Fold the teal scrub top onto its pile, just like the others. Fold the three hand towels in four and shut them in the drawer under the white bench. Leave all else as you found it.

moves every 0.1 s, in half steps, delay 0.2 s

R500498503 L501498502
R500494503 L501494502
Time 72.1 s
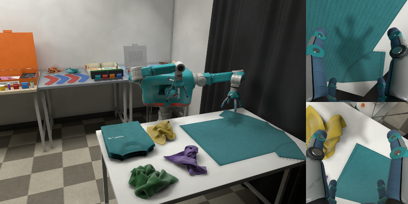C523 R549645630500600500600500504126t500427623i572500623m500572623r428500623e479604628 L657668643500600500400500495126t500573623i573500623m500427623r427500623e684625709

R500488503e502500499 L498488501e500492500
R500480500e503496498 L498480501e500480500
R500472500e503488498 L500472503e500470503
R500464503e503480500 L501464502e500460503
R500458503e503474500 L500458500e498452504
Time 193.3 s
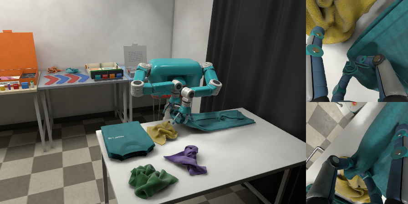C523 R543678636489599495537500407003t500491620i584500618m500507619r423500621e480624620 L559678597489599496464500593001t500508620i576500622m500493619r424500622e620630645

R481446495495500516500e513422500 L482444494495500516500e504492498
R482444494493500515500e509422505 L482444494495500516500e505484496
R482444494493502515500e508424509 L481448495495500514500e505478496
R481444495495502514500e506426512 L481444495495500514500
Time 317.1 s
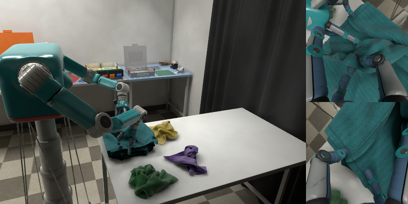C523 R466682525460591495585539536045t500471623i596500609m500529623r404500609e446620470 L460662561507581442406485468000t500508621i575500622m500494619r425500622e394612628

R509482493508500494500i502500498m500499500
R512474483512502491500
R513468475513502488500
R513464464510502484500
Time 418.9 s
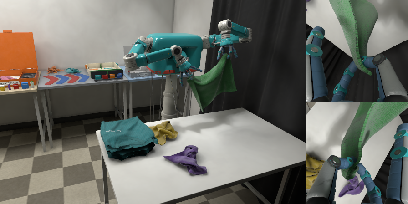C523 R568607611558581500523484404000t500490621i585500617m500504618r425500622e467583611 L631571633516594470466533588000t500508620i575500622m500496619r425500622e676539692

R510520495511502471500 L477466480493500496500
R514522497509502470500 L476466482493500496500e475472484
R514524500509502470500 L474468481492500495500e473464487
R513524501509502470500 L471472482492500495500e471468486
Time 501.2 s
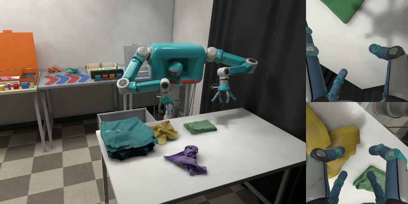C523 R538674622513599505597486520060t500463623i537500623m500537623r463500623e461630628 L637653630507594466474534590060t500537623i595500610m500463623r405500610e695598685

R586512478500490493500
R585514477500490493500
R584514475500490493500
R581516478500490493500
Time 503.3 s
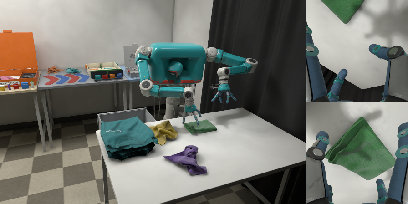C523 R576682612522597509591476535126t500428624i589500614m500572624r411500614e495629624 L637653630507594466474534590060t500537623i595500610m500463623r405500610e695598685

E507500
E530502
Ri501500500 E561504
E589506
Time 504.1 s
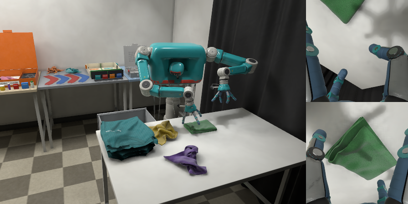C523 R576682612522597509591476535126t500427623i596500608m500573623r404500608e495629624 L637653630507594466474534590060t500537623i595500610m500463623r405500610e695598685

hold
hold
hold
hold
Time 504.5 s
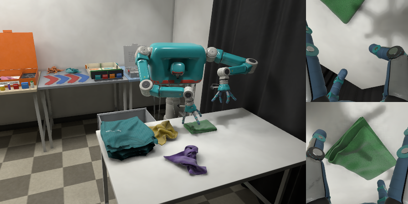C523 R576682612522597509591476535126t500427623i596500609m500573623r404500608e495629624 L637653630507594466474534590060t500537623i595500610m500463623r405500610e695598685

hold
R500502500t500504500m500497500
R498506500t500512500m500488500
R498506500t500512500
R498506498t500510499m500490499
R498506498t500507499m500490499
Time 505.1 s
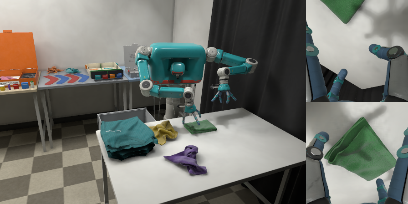C523 R576683611522597509591476535113t500437624i596500609m500563624r404500608e495629625 L637653630507594466474534590060t500537623i595500610m500463623r405500610e695598685

R498508500t500506500m500489500
R498508500t500505500m500488500
R498506500t500506500m500488500
R498506498t500507500m500488500
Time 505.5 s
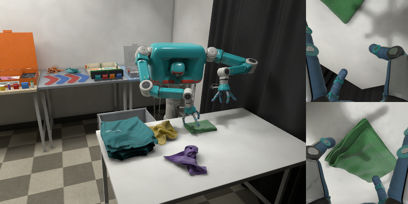C523 R576685611522597509591476535093t500445623i596500609m500551623r404500608e495630625 L637653630507594466474534590060t500537623i595500610m500463623r405500610e695598685

R498506498t500508500m500489500
R498506500t500508500m500495500
R498506500t500508500m500496500
R500506500t500507500
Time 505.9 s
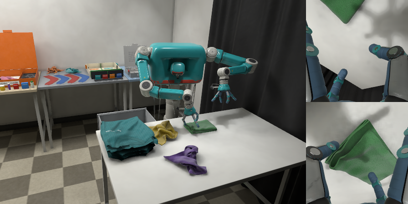C523 R575687611522597509591476535072t500454623i596500609m500539623r404500608e494631626 L637653630507594466474534590060t500537623i595500610m500463623r405500610e695598685

R500506498m500498500
R498506498t500505500
R498506500t500503500m500495499r501500500
R498508500t500507498i498500502m500488497r502500502
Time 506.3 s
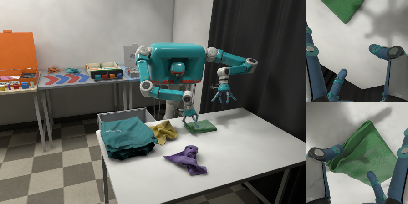C523 R575689610522597509591476535063t500461623i596500609m500537623r404500608e495631626 L637653630507594466474534590060t500537623i595500610m500463623r405500610e695598685

R498508500t500501500i500500499m500500499r500500499
R498506498m500503501r497500498
R498506498
R498506500i502500498
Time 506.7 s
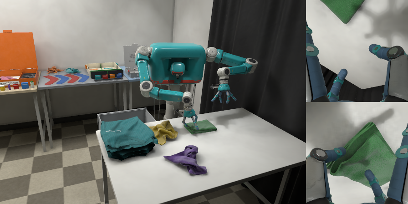C523 R575691610522597509591476535056t500464623i594500610m500533622r406500610e495632626 L637653630507594466474534590060t500537623i595500610m500463623r405500610e695598685

R498508500i502500498r499500499
R500510500i502500498
R500514502
R500514502i502500498
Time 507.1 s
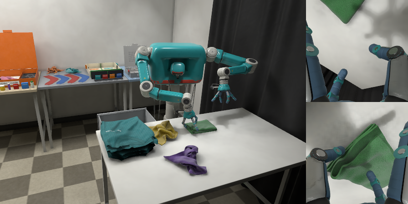C523 R574694609522597509591476534060t500463623i593500612m500536623r403500608e495632627 L637653630507594466474534590060t500537623i595500610m500463623r405500610e695598685

R500514502i502500498
R500512500i502500498
R500510500i502500498
R500506502
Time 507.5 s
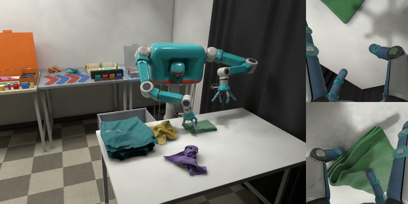C523 R574697609522597509591476535060t500463623i591500613m500536623r403500608e496633628 L637653630507594466474534590060t500537623i595500610m500463623r405500610e695598685

R498502502
hold
Rt500503501i506500495m500498500
R498502502t500504499m500493498r501500501
Rt500510498i503500497m500484496r505500504
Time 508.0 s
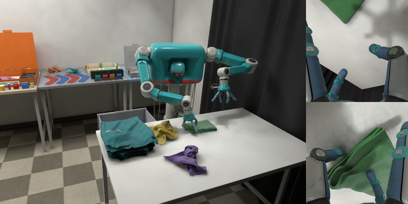C523 R574698609522597508591477535059t500464623i591500613m500536623r403500608e496633628 L637653630507594466474534590060t500537623i595500610m500463623r405500610e695598685

R500502502t500514496i498500502m500478493
Rt500498501i502500498m500503501r499500499
Rt500493502i503500497m500511503
Rt500494502i504500496
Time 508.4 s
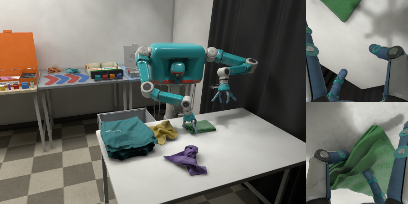C523 R574698609522597509591477535038t500472622i593500612m500524621r406500610e496634629 L637653630507594466474534590060t500537623i595500610m500463623r405500610e695598685

Rt500498501m500509503
R498500500t500502501m500500501
Rt500504499i500500501m500491498r501500501
R500502500t500513496i497500502m500477492r505500504
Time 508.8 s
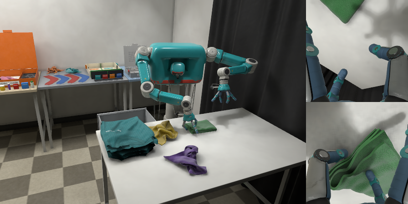C523 R574698609522597509591477535049t500471623i596500609m500534624r404500608e496634628 L637653630507594466474534590060t500537623i595500610m500463623r405500610e695598685

Rt500521491i495500504m500467484
Rt500515494i495500504m500476489r505500504
Rt500503500i495500504m500494499r505500504
Rt500495504i495500504m500506505r505500504
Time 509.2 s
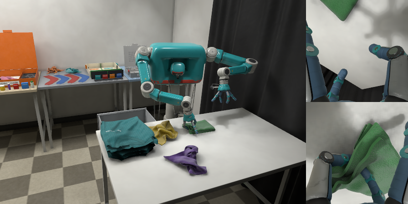C523 R574699609522597509591476535010t500486617i592500612m500510615r408500612e496634629 L637653630507594466474534590060t500537623i595500610m500463623r405500610e695598685

R500498502t500497503i494500504m500504504r506500504
Rt500500501i494500504m500502503r506500504
R500500502t500503500i494500504r506500504
Rt500502501i495500503m500501503r505500503
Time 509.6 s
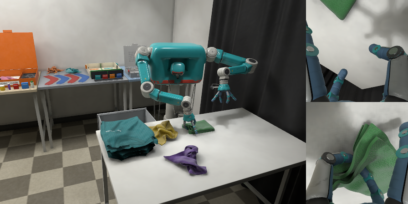C523 R574699609522597509591476535017t500482621i586500616m500513618r414500616e496634629 L637653630507594466474534590060t500537623i595500610m500463623r405500610e695598685

R500502502t500502500i499500501m500500502r501500501
Rt500506498m500494499
Rt500512495i499500500m500487494r501500500
Rt500518490i498500501m500478486r500500499
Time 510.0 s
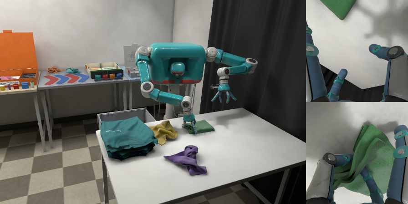C523 R574699609522597509591476535013t500486621i583500618m500511620r417500619e496634629 L637653630507594466474534590060t500537623i595500610m500463623r405500610e695598685

Rt500518489i497500502m500476483r501500501
R498504500500500500500i496500502m500475482r504500502
hold
Rr501500501
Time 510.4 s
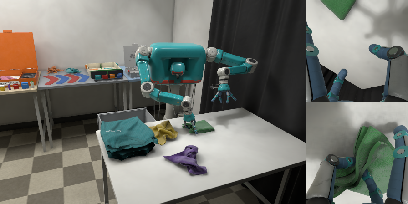C523 R575699609522597509591476535007t500490619i580500620m500510619r418500619e496634629 L637653630507594466474534590060t500537623i595500610m500463623r405500610e695598685

Ri497500501r502500501
hold
Rr499500499
Rr499500499
Rr501500500
hold
Rr503500501
hold
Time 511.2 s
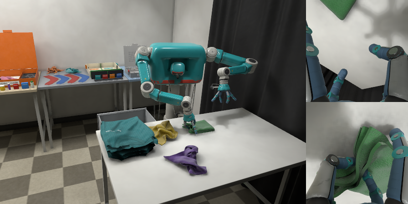C523 R575699609523597509591476535007t500490619i575500622m500510619r424500622e496634629 L637653630507594466474534590060t500537623i595500610m500463623r405500610e695598685

hold
R498498502
R500496502
R500490502
R502484502500500502500t500516490
R504480502498500502500
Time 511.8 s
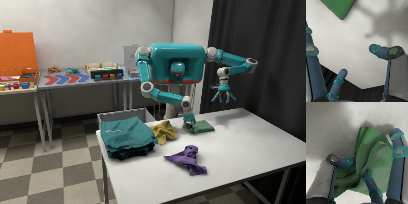C523 R575698610522597509591476535007t500490619i575500622m500510619r425500622e496634628 L637653630507594466474534590060t500537623i595500610m500463623r405500610e695598685

R506476503
R504474504m500475482
R504474504500500502500t500516489
R504476504
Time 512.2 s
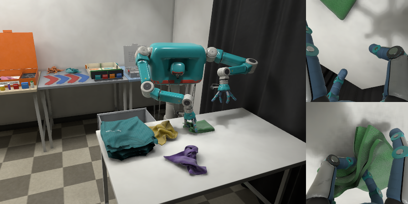C523 R576694610521597508591477535006t500490620i575500622m500510620r425500622e496632627 L637653630507594466474534590060t500537623i595500610m500463623r405500610e695598685

R506476503500500502500m500475481
R504478502498500502500t500517489
R504480502
R502484504
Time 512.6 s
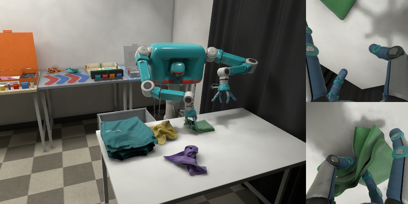C523 R577689610520598508591479535006t500490620i575500622m500510620r425500622e497630626 L637653630507594466474534590060t500537623i595500610m500463623r405500610e695598685

R502488504
hold
R500496500
Rm500474481
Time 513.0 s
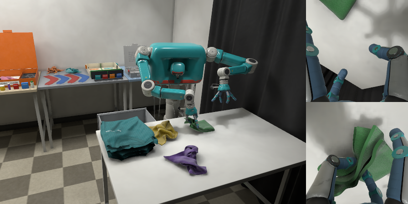C523 R577687611519598508591479535006t500490620i575500622m500510620r425500622e498630626 L637653630507594466474534590060t500537623i595500610m500463623r405500610e695598685

hold
R500496502
R509484505m500474480
R517472508t500518488
R523466509
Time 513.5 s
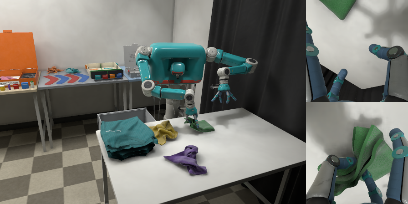C523 R578686611519598508591479535006t500490620i575500622m500509620r425500622e498629625 L637653630507594466474534590060t500537623i595500610m500463623r405500610e695598685

R523466509
R521466510
R519468510
R513478507
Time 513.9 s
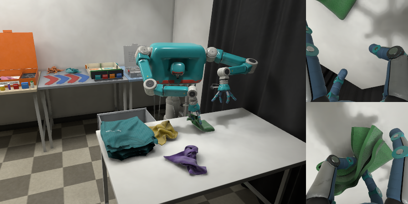C523 R583679612519598507591479535006t500490620i575500622m500510620r425500622e502627625 L637653630507594466474534590060t500537623i595500610m500463623r405500610e695598685

hold
hold
R498498502
hold
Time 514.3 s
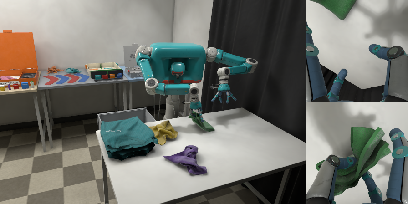C523 R584677613519598508591479535006t500490620i575500622m500510620r425500622e504626624 L637653630507594466474534590060t500537623i595500610m500463623r405500610e695598685

R500492502 L500492502
R500480500e502486504 L500480502e498498504
R500462500e503470506 L500464500e497490508
R500450502e502458504 L500450502e497480506
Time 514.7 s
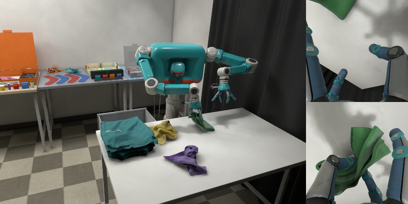C523 R584675613519598508591479535006t500490620i575500622m500510620r425500622e504625624 L637651630507594467474534590060t500537623i595500610m500463623r405500610e695598686

R498444502e502458500 L498442502e496474504
R498448502e502460502 L498448502e496472502
R500454500e502460504 L500454500e496470504
R500454502e502458504 L500456502e496470504
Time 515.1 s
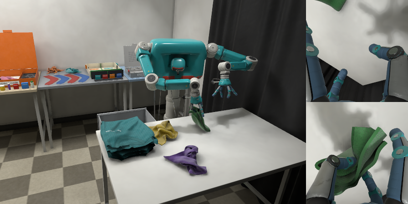C523 R584664613519598507591479535006t500490620i575500622m500510620r425500622e504616625 L637640630507594466474534590060t500537623i595500610m500463623r405500610e694592687

R500452502e502458502 L500454502e496470504
R500454502e502460502 L500454502e496472504
R500462502e502464504 L500462502e494478505
R500474502e503470506 L498474500e493488507
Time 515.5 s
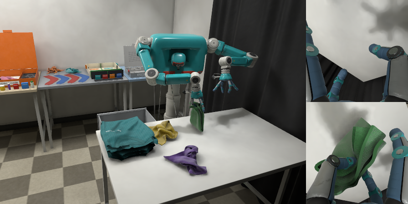C523 R584655613519598508591479535006t500490620i575500622m500510620r425500622e504607625 L637631630507594467474534590060t500537623i595500610m500463623r405500610e693586688

Re503486506 Le495500507
L500496502
hold
hold
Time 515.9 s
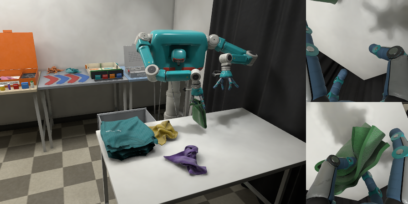C523 R584652613519598508591479535006t500490620i575500622m500510620r425500622e504603627 L637628630507594467474534590060t500537623i595500610m500463623r405500610e692585689

hold
hold
hold
hold
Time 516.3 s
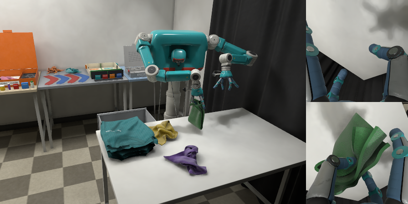C523 R584652613519598508591479535006t500490620i575500622m500510620r425500622e504603626 L637628630507594467474534590060t500537623i595500610m500463623r405500610e692584689

hold
hold
hold
hold
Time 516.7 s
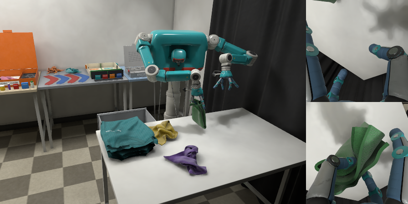C523 R584652613519598508591479535006t500490620i575500622m500510620r425500622e504603626 L637628630507594467474534590060t500537623i595500610m500463623r405500610e692584689

hold
R494492505
R487488508
R479482512
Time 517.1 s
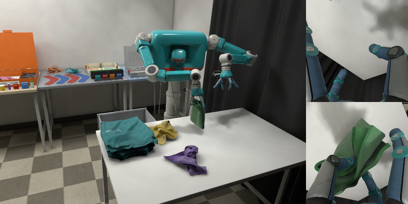C523 R584652613519598507591479535006t500490620i575500622m500510620r425500622e504603626 L637628630507594467474534590060t500537623i595500610m500463623r405500610e692584689

R474480515502500498500
R468478520502498496500
R462478522502498496500
R458482523502500496500
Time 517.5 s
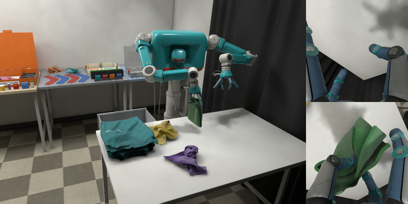C523 R579648616521597508591478535006t500490620i575500622m500510620r425500622e497605626 L637628630507594467474534590060t500537623i595500610m500463623r405500610e692584689

R458488523502500496500
R459492525
R457494525502500498500
R457494525502500498500
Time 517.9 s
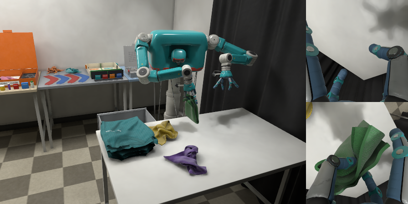C523 R569646622524597509590475535006t500490620i575500622m500510620r425500622e488607626 L637628630507594467474534590060t500537623i595500610m500463623r405500610e692584689

R457494525502500496500
R457494525502500496500
R457496525
R456496523502500498500
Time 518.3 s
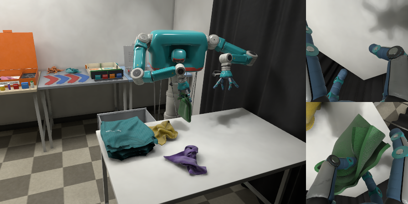C523 R560645626526596510590472535006t500490620i575500622m500510621r425500622e477610629 L637628630507594467474534590060t500537623i595500610m500463623r405500610e692584689

R456496523502500496500
R456496523
R454498521502500498500
R454498519504500498500
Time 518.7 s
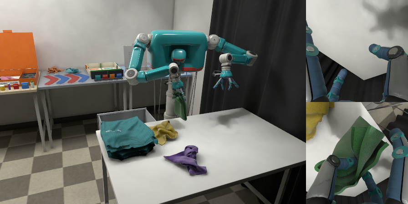C523 R551645631528595510589470534006t500490620i575500622m500510621r425500622e467612632 L637628630507594467474534590060t500537623i595500610m500463623r405500610e692584689

R454498519504498498500
R454498517504498498500m500473479
R454498517506500497500
R454498517506500497500
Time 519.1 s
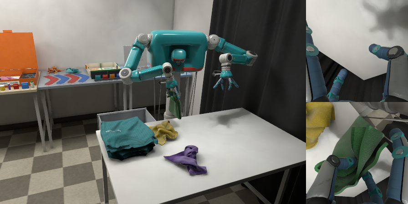C523 R541645635529595513588468534006t500491620i575500622m500510621r425500622e456611636 L637628630507594467474534590060t500537623i595500610m500463623r405500610e692584689

R453498515504500498500
R453500515504500498500
R453500515504500498500e450494534
R453500515504498498500
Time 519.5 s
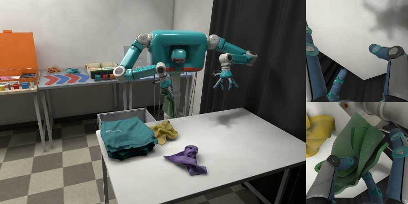C523 R531645638531594516588465533006t500491620i575500622m500510621r425500622e445610642 L637628630507594467474534590060t500537623i595500610m500463623r405500610e692584689

R453500515504500496500
R453500513504500496500
R453500513504500498500
R453500515506500497500
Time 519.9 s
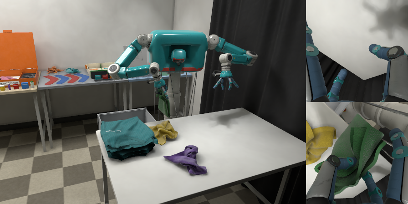C523 R521646641534592518587462532006t500491620i575500622m500510621r425500622e434607649 L637628630507594467474534590060t500537623i595500610m500463623r405500610e692584689

R453500515
R451502516504498498500
R453502515
R453502515502500500500
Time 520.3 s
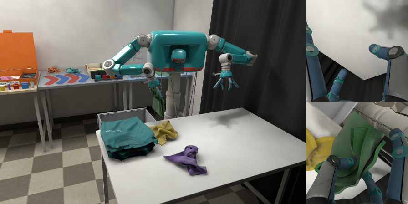C523 R510646645535591522586459532006t500491620i575500622m500510621r425500622e424601656 L637628630507594467474534590060t500537623i595500610m500463623r405500610e692584689

R453502513502500500500
R453502513504500498500
R453504513
R451504514502500500500
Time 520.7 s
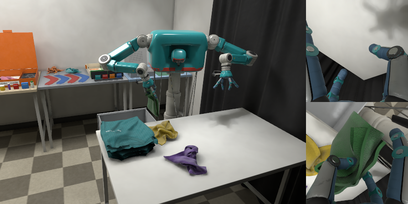C523 R501647647536591523585458531006t500491620i575500622m500510621r425500622e416593663 L637628630507594467474534590060t500537623i595500610m500463623r405500610e692584689

R451504516504500500500
R453506515504500498500
R455510513
R457514515504500498500
